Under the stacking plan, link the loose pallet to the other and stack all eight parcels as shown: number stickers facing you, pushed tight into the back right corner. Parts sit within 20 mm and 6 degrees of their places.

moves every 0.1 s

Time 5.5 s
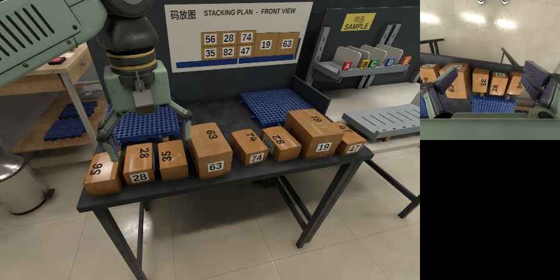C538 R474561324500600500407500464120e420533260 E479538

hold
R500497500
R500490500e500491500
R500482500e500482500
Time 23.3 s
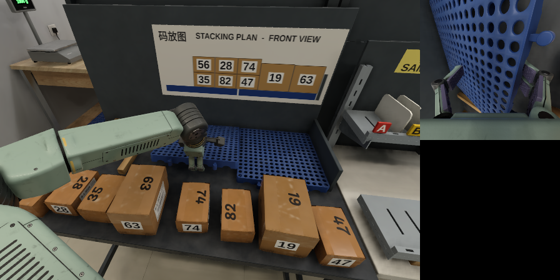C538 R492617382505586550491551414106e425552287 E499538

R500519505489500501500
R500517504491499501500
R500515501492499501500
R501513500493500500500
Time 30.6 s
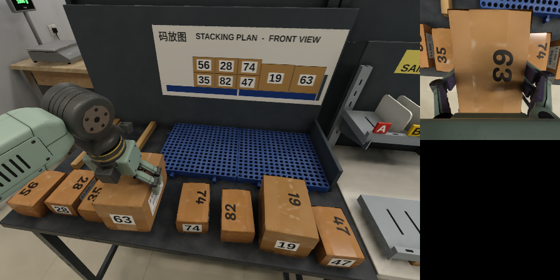C538 R455596331502597526600500493105e417550234 E499538

R521456511e501490528
R533463519500501500500e500493544
R547475526e503491558
R556489531e505497568
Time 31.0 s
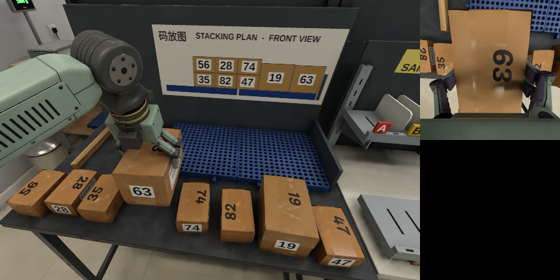C538 R470580340502597525600500492105e418546250 E499538

R560497533501501500500e510500572
R560499534e516503573
R560500533e524497567
R562499533501501500500e530500568
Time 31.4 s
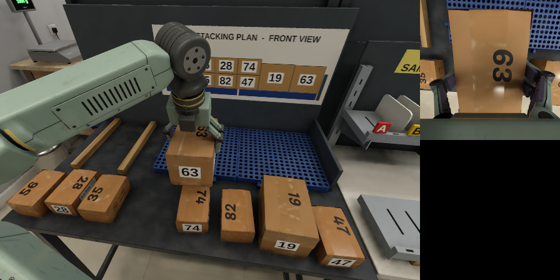C538 R491580352502597525600500491105e424545279 E499538

R562499534501502500500e536498563
R561499534e540498558
R559499533e543504555
R560499533501501499500e548504552
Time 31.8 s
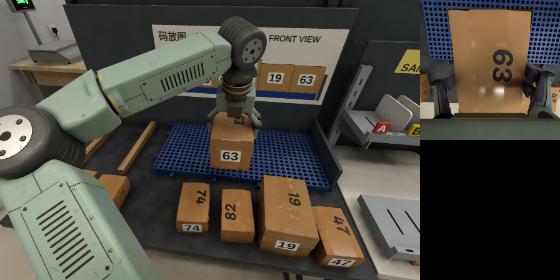C538 R519580367502597525599500489105e441545304 E499538

R561501534e552500544
R560500534e554495536
R560499533501501500500
R560498533
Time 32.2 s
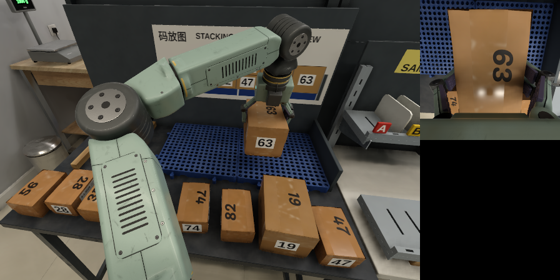C538 R545581381502597525599501488105e464544321 E499538

R559499533501501499500
R558499533501501499500
R558500534
R559503534502501500500
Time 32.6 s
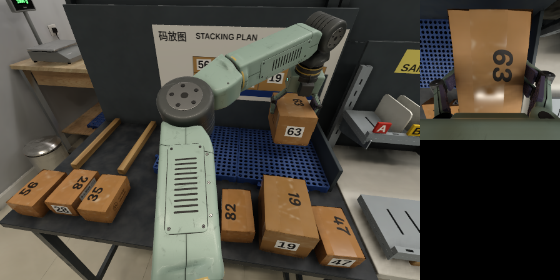C538 R566581392503597524599500487105e491545330 E499538

R552513530502501500500
R543524525
R527536518
R516543512
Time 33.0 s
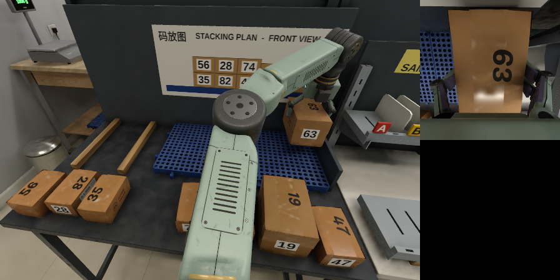C538 R585592403503597525599501487105e514551332 E499538

R504540506
R500531502
R498517501
hold
